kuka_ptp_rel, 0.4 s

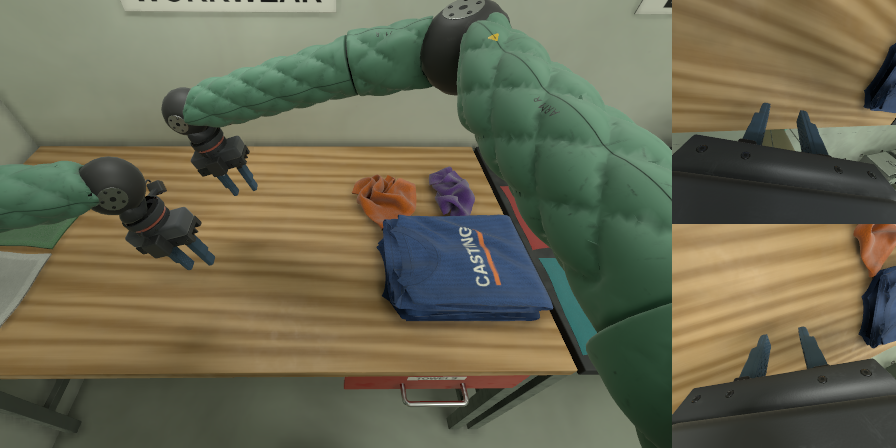R joints 95 -3 -109 80 95 -90 -98, 726 227 972, 1 -33 -94, -1 -94 33, 40. L joints 90 74 -108 136 86 -61 60, 516 278 969, 1 -33 -94, 0 -94 33, 39. Torso joints 746. Base. Head 0 48. Camera 140 11 1503, 66 -1 -75, 0 -100 1

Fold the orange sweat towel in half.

R: PTP_REL {A1 1.20, A2 9.05, A3 -0.43, A4 5.39, A5 -1.17, A6 3.52, A7 -0.53}
L: PTP_REL {A1 0.42, A2 -9.53, A3 0.53, A4 -4.28, A5 -1.45, A6 -1.83, A7 4.17}
SET_base({forward -0.1, left 0.0, turn_left 0.11})
